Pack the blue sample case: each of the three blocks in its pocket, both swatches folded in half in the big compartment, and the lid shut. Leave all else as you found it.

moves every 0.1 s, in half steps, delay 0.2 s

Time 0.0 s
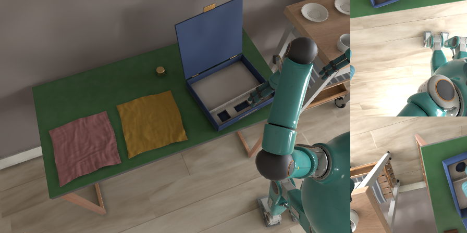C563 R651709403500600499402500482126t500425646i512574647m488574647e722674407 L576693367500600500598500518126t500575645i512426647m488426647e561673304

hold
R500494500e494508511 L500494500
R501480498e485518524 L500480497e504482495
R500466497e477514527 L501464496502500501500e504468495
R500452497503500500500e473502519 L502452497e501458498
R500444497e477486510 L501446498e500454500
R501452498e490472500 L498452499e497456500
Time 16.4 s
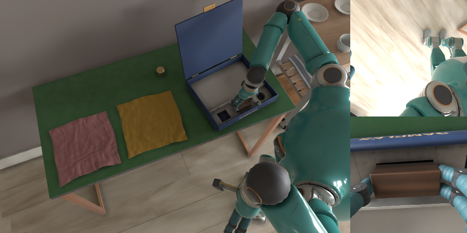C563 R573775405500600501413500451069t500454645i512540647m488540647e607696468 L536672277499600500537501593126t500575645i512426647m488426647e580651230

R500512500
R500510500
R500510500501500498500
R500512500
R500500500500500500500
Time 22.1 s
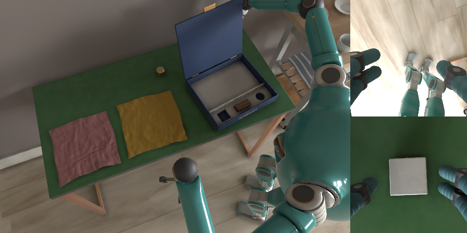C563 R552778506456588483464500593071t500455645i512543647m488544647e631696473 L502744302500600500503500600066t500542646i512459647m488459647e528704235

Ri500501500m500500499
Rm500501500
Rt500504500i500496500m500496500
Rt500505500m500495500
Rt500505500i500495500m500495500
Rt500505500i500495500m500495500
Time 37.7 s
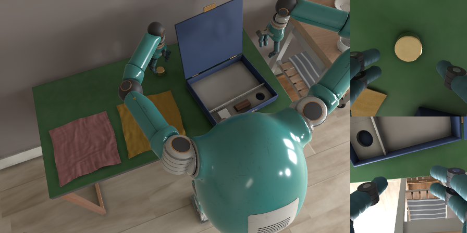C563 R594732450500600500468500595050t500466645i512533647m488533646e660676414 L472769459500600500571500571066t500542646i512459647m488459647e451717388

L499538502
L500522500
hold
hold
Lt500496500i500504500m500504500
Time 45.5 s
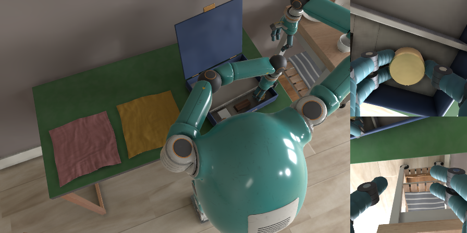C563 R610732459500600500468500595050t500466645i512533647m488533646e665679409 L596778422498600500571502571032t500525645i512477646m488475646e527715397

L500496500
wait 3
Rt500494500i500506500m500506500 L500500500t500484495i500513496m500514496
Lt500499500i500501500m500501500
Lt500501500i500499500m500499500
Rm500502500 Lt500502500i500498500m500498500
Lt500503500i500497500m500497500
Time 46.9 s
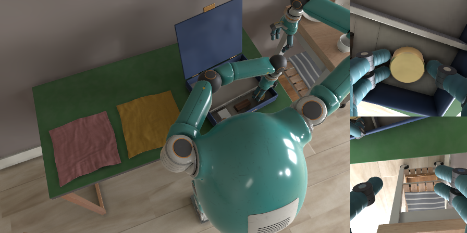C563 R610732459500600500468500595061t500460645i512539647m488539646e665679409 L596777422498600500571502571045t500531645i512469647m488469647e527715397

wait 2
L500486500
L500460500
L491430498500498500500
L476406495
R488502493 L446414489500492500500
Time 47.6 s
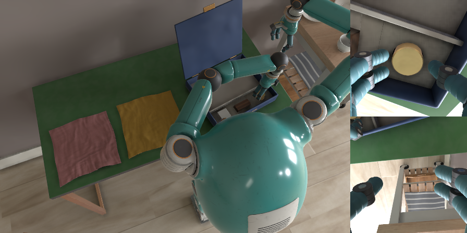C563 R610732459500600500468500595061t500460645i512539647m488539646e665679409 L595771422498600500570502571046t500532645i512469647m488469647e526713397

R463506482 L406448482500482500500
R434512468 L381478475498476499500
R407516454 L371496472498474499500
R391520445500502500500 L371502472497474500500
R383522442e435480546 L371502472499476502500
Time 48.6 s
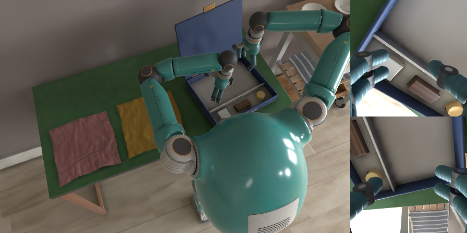C563 R568740437501600500469500595061t500460645i512539647m488539646e644674424 L538756409499600500540500592046t500532645i512469647m488469647e469708398

R386520441e386490524 L376500469500476500500
R385522443e377498517 L374502467500476500500
R383520442e372500506 L374500467499476502500
R385520440499502502500e374502495 L377498467499476502500
R385522440 L377500464498474499500
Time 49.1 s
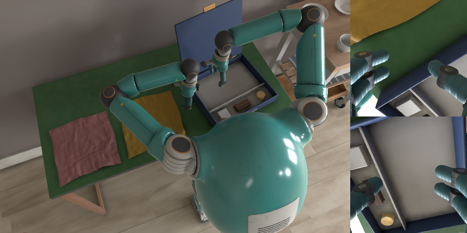C563 R536746421501600501470500595061t500460645i512539647m488539646e612672432 L504756400500600500517500598046t500532645i512469647m488469647e437708376

R385520440 L377498464500476500500
R385522440 L376500461500476500500
R386520441e385518456 L376500461500476500500
R388520443e390520447 L376500461500476500500
R403518449e409522448 L379500461500476500500
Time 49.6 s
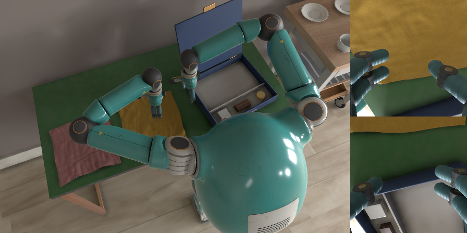C563 R501752402501600500471501596061t500460645i512539647m488539646e571676424 L466756388501600500492500600046t500532645i512469647m488469647e417698332

R428514463500502503500 L381498462500476500500
R457508477 L397498467499480502500
R483502492 L423498476499484502500
L454500488500490500500
L481500496
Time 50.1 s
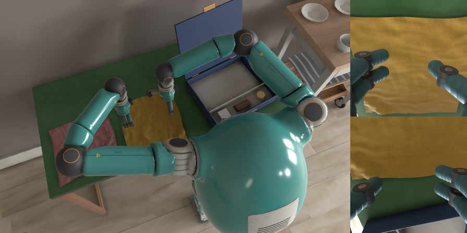C563 R485755393500600500472500596061t500460645i512539647m488539646e555681415 L439756379501600500474501597046t500532645i512469647m488469647e420685309

L497500498
R500500500
hold
R502510501 L503512502t500508500i500492500m500492500
R508530503 L506530502
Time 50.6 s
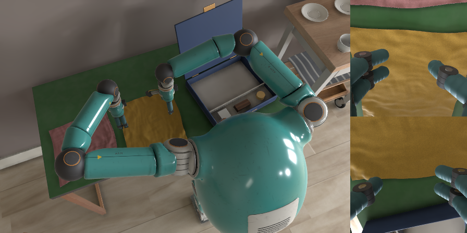C563 R485755393500600500472500596061t500460645i512539647m488539646e555681415 L435756378501600500471500596046t500532645i512469647m488469647e421683306

R514556508501502498500 L510554503499502502500
R519576512503502500500 L513576502499504502500
R517584508502502501500e499536512 L513584502
R511580506e494534505 L509576502
R503564502 L504562501
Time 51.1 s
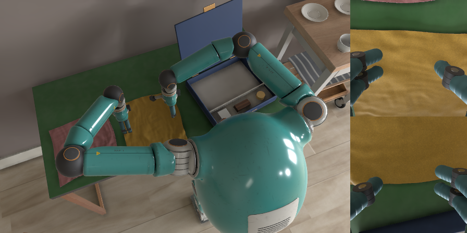C563 R488769395500600501473499596061t500460645i512539647m488539646e555686417 L437769378500600499473501596061t500539645i512462647m488461647e419687309

R502546501 L501544498
R500530503 L500528500
R500522500 L500520500
R500514500 L500514500
R500506500 L500512500
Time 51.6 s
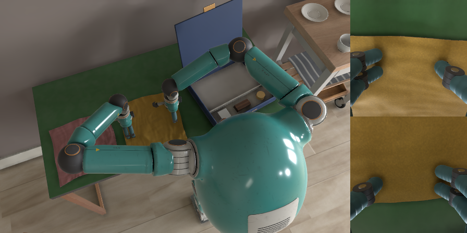C563 R489783395500600501473499596061t500460645i512539647m488539646e554695418 L438782379500600499473501596061t500540645i512461646m488461647e417694314

R500506500
Rt500499501
Lt500501501
Rt500498501
R499506502501500498500 L498508499500500500500m500501501
L498508499498500499500i500500501
R500508500
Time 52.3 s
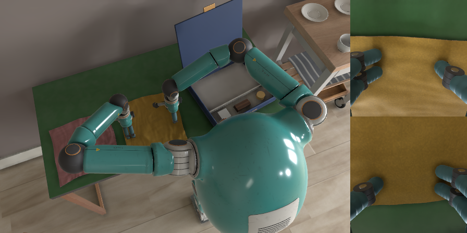C563 R489783395499600500473500596061t500461645i512539647m488539646e554695418 L438782379500600499473501596062t500539645i512461646m488461646e417695314

hold
hold
R500506500500500500500t500497500
R500506500498500499500
Lm500501500
Rt500500501
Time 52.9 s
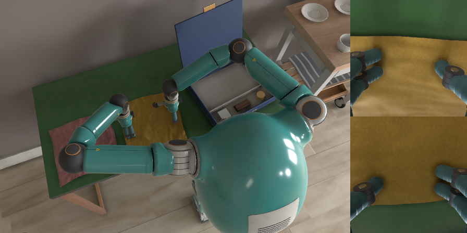C563 R489783395500600500473500596061t500461645i512539647m488539646e554695418 L438782379500600498473502596061t500540646i512461647m488461647e417695314

Rt500501500 Lt500502500
hold
Rt500502500
R500506500
R500508500500500500500t500502500m500500501
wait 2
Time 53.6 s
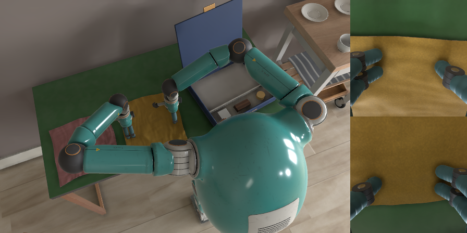C563 R489783395500600500473500596063t500459646i512539646m488539646e554695418 L438782379500600498473502596061t500540645i512461647m488461647e417695314

Lt500501500i500509500m500509500
Li500512502m500512502
Ri500499500 Lt500498500i500521496m500521496
Lt500480501i500522496m500522496
Lt500478499i500521495m500521495
Lt500473494i500520492m500520492
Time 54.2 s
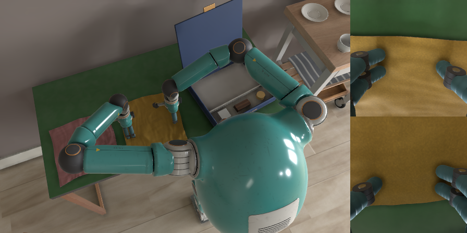C563 R489783395500600501473499596063t500460646i512540647m488540647e554695418 L438782378500600497473503596058t500541645i512466648m488467648e417695314

Lt500470490i500519492m500519492
Rt500502500 Lt500471488i500517493m500517493
Lt500478491i500514494m500514494
Lt500481493
Lt500481494
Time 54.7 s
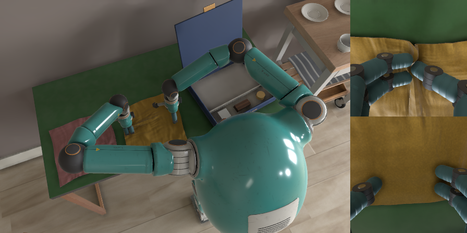C563 R489783395500600501473499596063t500459646i512539647m488539647e554695418 L438783379500600498473501596000t500510640i512498638m488498638e417695314

Rt500503500 Lt500483494
hold
Rt500501500i500491500m500490500 Lt500485493
Rt500499500i500488502m500488502
Rt500502500i500479496m500478496
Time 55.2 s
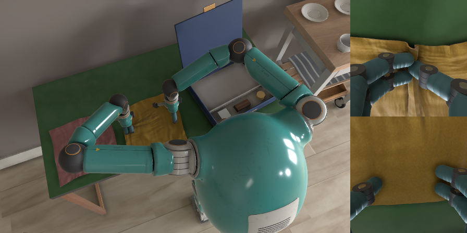C563 R489783395500600501473499596062t500460646i512538647m488539647e554695418 L438783379500600498473501596000t500507643i512497639m488497640e417695314

Rt500521500i500479495m500478496
Rt500523499i500479494m500479495
Rt500528494i500481493m500480493
Rt500530490i500483493m500481493
Rt500529487i500484493m500483493
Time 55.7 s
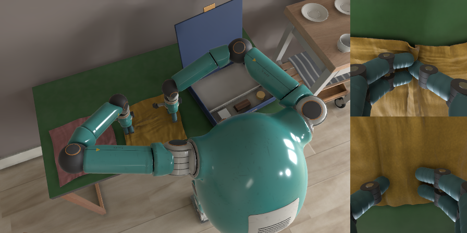C563 R489783395500600499473501596018t500477645i512510641m488513642e554695418 L438783379500600499473501596000t500508643i512498639m488497640e417695314

Rt500522489i500487494m500485493
Rt500520492
Rt500520493
hold
Rt500520492
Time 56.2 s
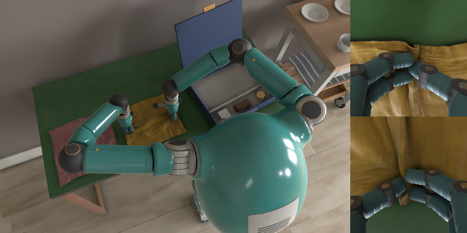C563 R489784395500600500473500596000t500491642i512505640m488505640e554696418 L438783379500600498473502596000t500507643i512498639m488497640e417695314

Rt500521491
Rt500507497i500508505m500508505 L501506498t500501501i500490507m500490506
R498500503t500510495i500499502m500499502 L503506500t500490496i500498504m500498503
R496496502t500521487i500490497m500489497 L503506500t500480488i500506499m500507498
R496492499t500523485i500483492m500482492 L503502500t500476485i500514494m500515493
R496488499i500482492 L502496497
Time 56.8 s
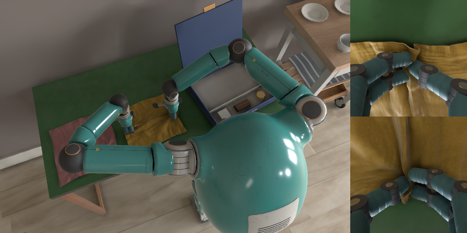C563 R489783395500600500473500596000t500495643i512509643m488509644e554695418 L438783379500600498473502596000t500506643i512494643m488493643e417695314

R498478499 L501482498i500514494m500515493
R500466500 L500466500t500478486
R501462498m500483492 L500460500i500515493m500515493
R501464498 L500466500
R500480500 L500480500
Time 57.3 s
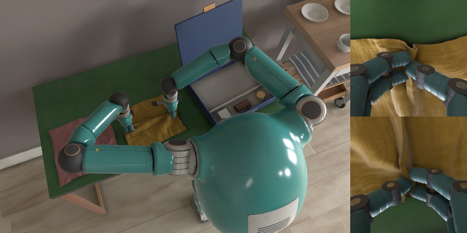C563 R488778395500600500473500596000t500495642i512508644m488508644e554693418 L438779379500600498473502596000t500504642i512495643m488494643e417693313

R500494500 Lm500516493
hold
R500500500 Lt500478486
L500500500i500515493
R500496500 L500496500
R500476500e501480496 L498472506t500477485m500516492
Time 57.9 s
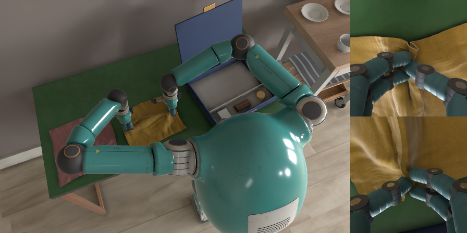C563 R488773395500600500473500596000t500495642i512508644m488508644e555690418 L438774379500600498473502596000t500504642i512495643m488495643e418691312

R500448500 L497444510i500516492
R500412500 L497412508
R503388500 L500388503
R512376507e528434493 L511376508e506482492
R527382518e540434500 L527382518e499496522
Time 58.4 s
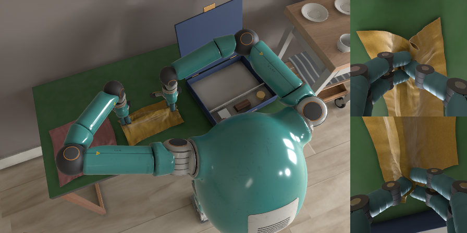C563 R488755395500600500473500596000t500495642i512508644m488508644e558680417 L438755380500600498473502596000t500503642i512495643m488495644e420686310

R554408541503496500500e566448520 L556408535502498501500e488518559
R580438563504492501500e589462538 L583438553503494502500e488530596
R596472578504492501500e603482546 L601474562503492502500
R601490582506492502500e613496546 L606490568505492504500
R606500583506492502500e615500537 L609498568506492502500
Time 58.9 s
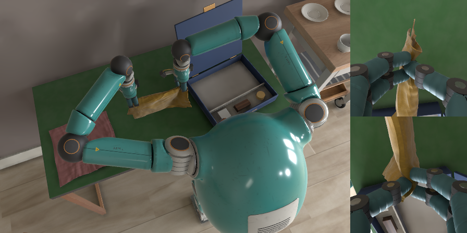C563 R502734406499600503470497595000t500495642i512508644m488508644e572668421 L452734389499600501470499595000t500503642i512495643m488495644e418689321

R604500581504492501500 L609500568506490502500
R604500581504492501500 L610502566506490502500e551498624
R604500581504492501500 L609500568506492502500e563482613
R604500581506492502500 L609498568506492502500e571478604
R602500580506492502500 L608502567504492501500e579476595
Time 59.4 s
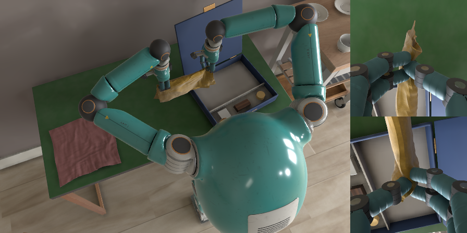C563 R533733432495600508462491592000t500495642i512508644m488507644e610669431 L485733410496600506462493592000t500503642i512495643m488495644e429693364

R602498580507492500500 L608500567506492502500e589476588
R602504580506492499500 L608504567506492502500
R596516578506494502500 L603516566509494502500
R588536572506496502500 L591536562509496502500
R566538555506498502500 L567538551507498500500
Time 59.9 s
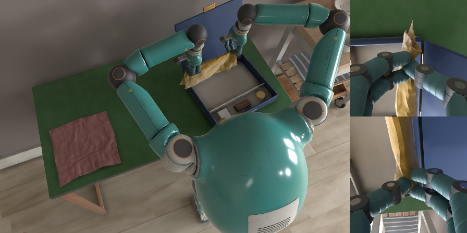C563 R560735454492599513456485588000t500495642i512508644m488507644e637675428 L514735429492599511455487589000t500503642i512495643m488495644e454689388

R539534535506498502500 L539536535504500501500
R517520518 L515524516504500501500
hold
hold
L500500500
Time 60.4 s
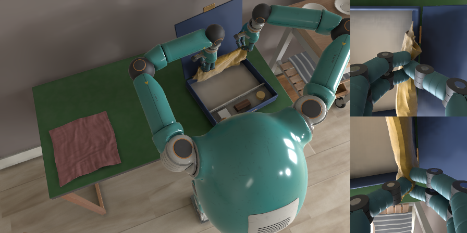C563 R571742463491598517454481587000t500495642i512508644m488507644e646680426 L525742437491598515455483587000t500503642i512495643m488495644e464693394

hold
hold
hold
hold
hold
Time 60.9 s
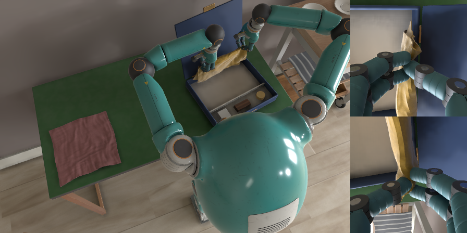C563 R570742463491598517454481587000t500495642i512508644m488507644e646680426 L525742437491598515455483587000t500503642i512495643m488495644e464693394

hold
hold
hold
hold
hold
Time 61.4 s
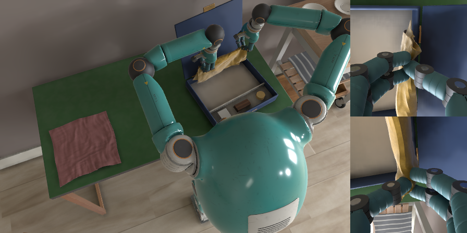C563 R570742463491598517454481587000t500495642i512508644m488507644e646680426 L525742437491598515455483588000t500503642i512495643m488495644e464693394

hold
hold
hold
hold
hold
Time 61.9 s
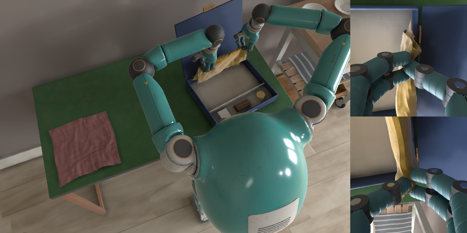C563 R570742463491598517454481587000t500495642i512508644m488507644e646680426 L525742437491598515455483588000t500503642i512495643m488495644e464693394

hold
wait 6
R501526498500502500500 L500522500
R504550495499502502500e504510501 L501546498
R508566486 L507564488
R513564477503500502500 L514564475
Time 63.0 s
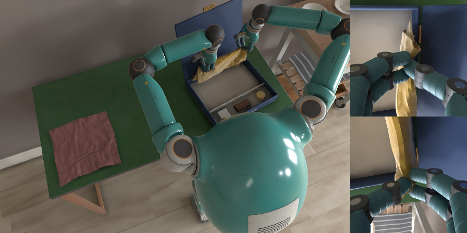C563 R571746462491598516455481587000t500495642i512508644m488507644e646681426 L525745437491598515455483587000t500503642i512495643m488495644e464696395

R521558463 L521556463502500501500
R528548453504500501500 L526548452503500502500
R529544449504500501500 L529542449503500502500e511514506
R529542449503500502500 L529542449503500502500
R530542450503500502500 L529542449503500502500
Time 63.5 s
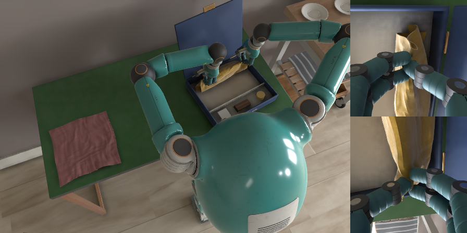C563 R576761453489598519456478587000t500495642i512508644m488507644e653686423 L530761428490598517455480587000t500503642i512495643m488495644e465703396

R529542452503500502500 L527542448503500502500
R523536457503500502500 L524534455
R519530464 L518528466502500501500m500517491
R512516481 L512516481
R504504495500500500500
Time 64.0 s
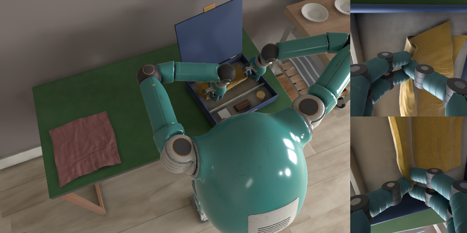C563 R583772440487597522456474586000t500495642i512508644m488507644e661689418 L537771415488597520456477587000t500503642i512494643m488495644e471708398

R500500500
hold
Rt500522486 Li500516492
R502498497498500499500t500514491i500489495m500490495 L501496496497500498500t500486491i500510495m500510495
R506494495495500496500t500498499i500501500m500502500 L503490492495498496500t500503499i500497500m500497500
R507478490490500493500t500486503i500510503m500511503 L506476489492498494500t500516503i500488503m500487503
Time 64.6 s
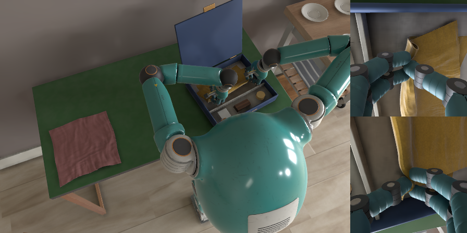C563 R584773439487597522456475586000t500495642i512508644m488507644e661689418 L538773414488597520456477587000t500503642i512494643m488495644e471709398

R507466490488500493500t500484503i500512503m500513503 L506466489488500493500t500518503i500486503m500486503
R498480503486500492500e482486511 L496484505484500491500t500515503m500488502
R491504516484500491500t500495501i500504501m500504501e468494526 L490512520484500491500t500506501i500495501m500495501
R488526516488500493500 L490532517489500494500
R497540508492500497500 L495540506495500496500t500499500
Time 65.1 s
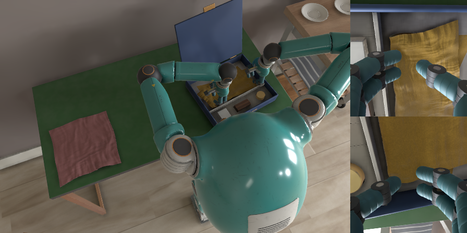C563 R585769438493599512455486588022t500480645i512519646m488519646e658687420 L539768413494599509454489588022t500520645i512482646m488481646e467709397

R502542501497500498500 L502540501
R500538500498500499500 L501536498498500499500
R500522500 L500522500
R500508500 L500508500
hold
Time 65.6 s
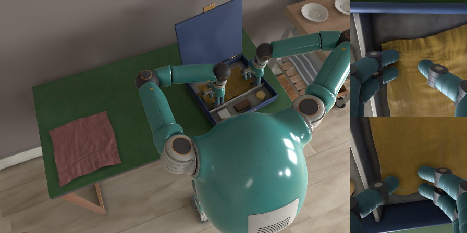C563 R584778439496600507455493589022t500480645i512519647m488519647e654690423 L538777414497600505454494588022t500520645i512481646m488480647e467715396

hold
hold
hold
hold
hold
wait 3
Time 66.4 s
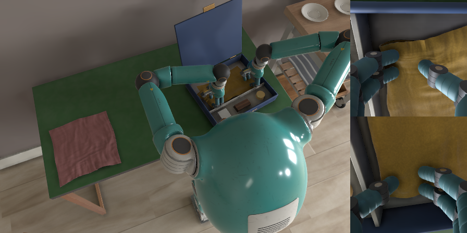C563 R584779439496600507455492589022t500480645i512519647m488519647e654691424 L538778414497600505454494588022t500520645i512481646m488481647e467715396

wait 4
Lm500500499
hold
hold
Lm500499500
Lm500499501
hold
R498490503498500499500 L499490504498500499500m500499501
R494478508498498499500 L496478509
R483480522497496498500 L489478524496498499500
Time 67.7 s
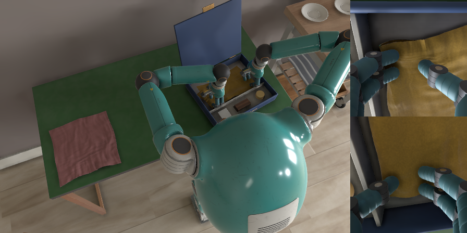C563 R584779439496600506455493589022t500480645i512519647m488519647e654691424 L538778414497600505454495588022t500520645i512481646m488481646e466715396

R475492533492494497500 L484488541492496497500
R473502535491494496500 L483502542494494495500
R481510528494494495500 L486510532495494496500
R488516516 L493514520
R495520506e490504507 L498518509
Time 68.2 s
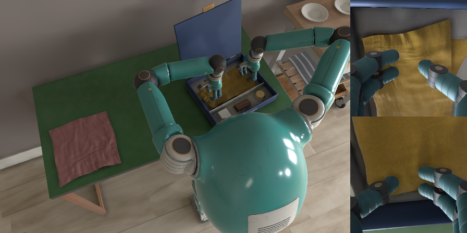C563 R579776446499600501451499587022t500480645i512519647m488519647e647691429 L534775422500600500451500587022t500520645i512481646m488481647e465714396

R499516502e492500504 L499516502
hold
hold
R501500498 L501500498
hold
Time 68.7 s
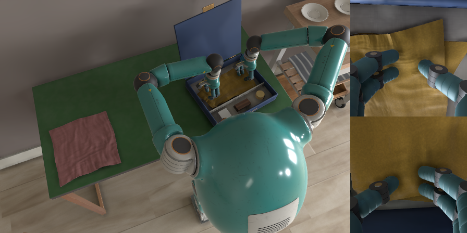C563 R578779448500600500450500586022t500480645i512519647m488519647e645692430 L534779424500600499450501587022t500520645i512481646m488481647e465716395

hold
R500502500 L500502500
R500504500 L500504500
hold
hold
hold
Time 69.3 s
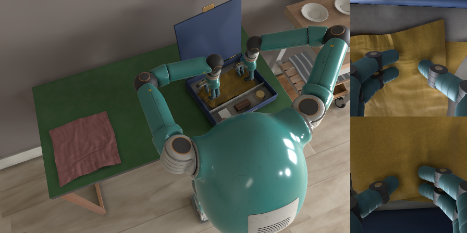C563 R578780447500600500450500586022t500480645i512519647m488519647e645692430 L534779424500600499450501587022t500520645i512481646m488481647e465716396

R500502500 L500502500
R500506500 L500504500
L500504500
hold
hold
R500502500 L500502500
